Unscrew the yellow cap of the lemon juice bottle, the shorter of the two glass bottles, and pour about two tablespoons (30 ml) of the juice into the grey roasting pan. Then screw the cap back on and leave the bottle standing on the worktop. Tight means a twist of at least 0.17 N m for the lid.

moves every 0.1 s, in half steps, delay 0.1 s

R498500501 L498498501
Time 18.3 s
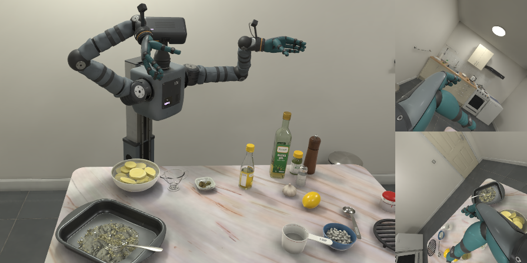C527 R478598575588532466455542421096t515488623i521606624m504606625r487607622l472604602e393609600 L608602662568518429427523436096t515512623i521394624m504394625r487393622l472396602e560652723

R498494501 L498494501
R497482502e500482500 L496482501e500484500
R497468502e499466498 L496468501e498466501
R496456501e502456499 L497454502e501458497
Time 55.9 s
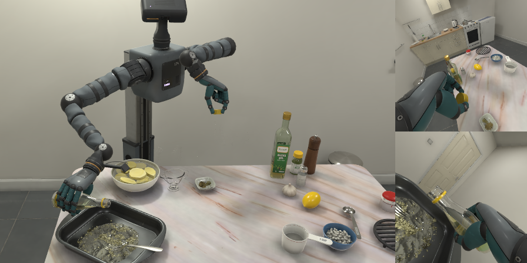C527 R411701497477587456473451417013t516530623i521562625m505555621r488565620l473576609e388647588 L525645583509594467401504486012t515473624i516436625m507455563r490457556l478458551e533601652

hold
hold
hold
hold
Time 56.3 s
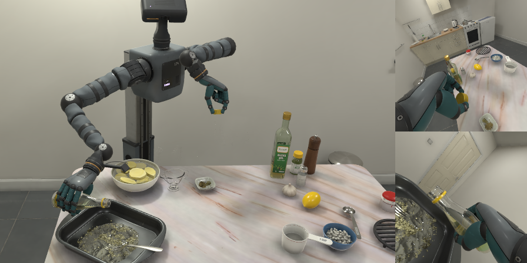C527 R411701497477587456473451417013t516530623i521562625m505555621r488565620l473576609e388647588 L525645583509594467401504486012t515473624i516436625m507455563r490457556l478458551e533601652

R499494506501500504500
R499490506503500508500 Lt505468487
R499486506501502509500 L502500506
R499484506502500511500
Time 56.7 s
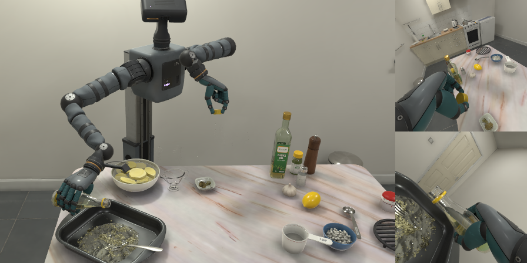C527 R411700497473586457475451417013t516530623i521562625m505555621r488565620l473576609e388646587 L525645584509594467401504486012t515473624i516436625m507455563r490457556l478458551e533601652

R499486506502500511500
R498488504503500508500
R498490504502500506500t501523493 L498498504
R498492504
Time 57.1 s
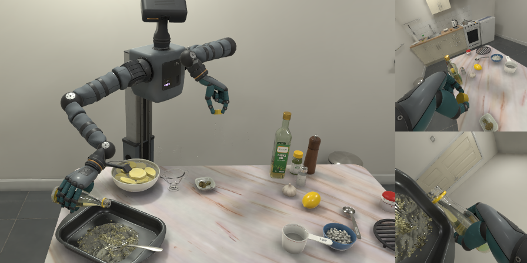C527 R410698497467585458478450416013t516530623i521562625m505555621r488565620l473576609e388645586 L525645584509594467401504486012t516473624i516436625m507455563r490457556l478458551e533601652

R501494504
hold
hold
hold
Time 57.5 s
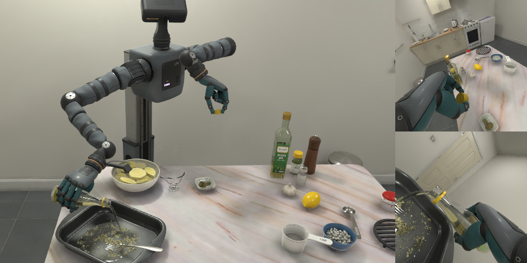C527 R410697497466584458478450416013t516530623i521562625m505555621r488565620l473576609e388645586 L525645584509594467401504486012t516473624i516436625m507455563r490457556l478458551e533601652

hold
hold
hold
hold
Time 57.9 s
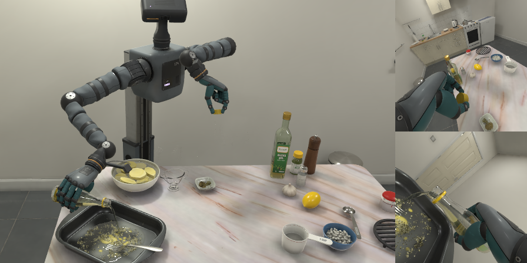C527 R410697497466584458478450416013t516530623i521562625m505555621r488565620l473576609e388645586 L525645584509594467401504486012t516473624i516436625m507455563r490457556l478458551e533601652

hold
hold
hold
Lt502468488i505532484
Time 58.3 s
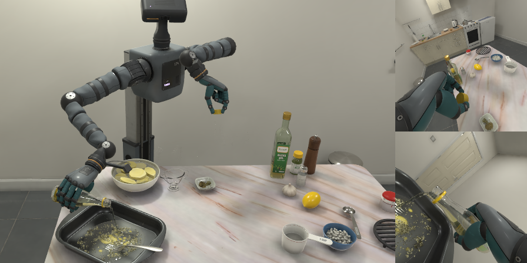C527 R410697497466584458478450416013t516530623i521562625m505555621r488565620l473576609e388645586 L525645584509594467401504486012t516473624i516436625m507455563r490457556l478458551e533601652

hold
hold
hold
hold
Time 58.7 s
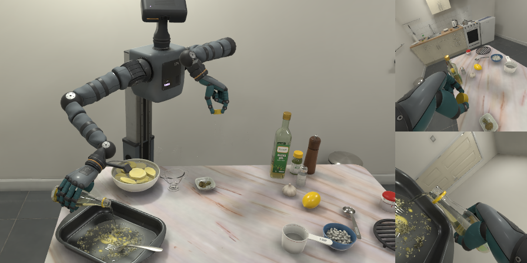C527 R410697497466584458478450416013t516530623i521562625m505555621r488565620l473576609e388645586 L525645584509594467401504486013t515473624i517437625m507455563r490457556l478458551e533601652

Lt505467487
hold
hold
hold
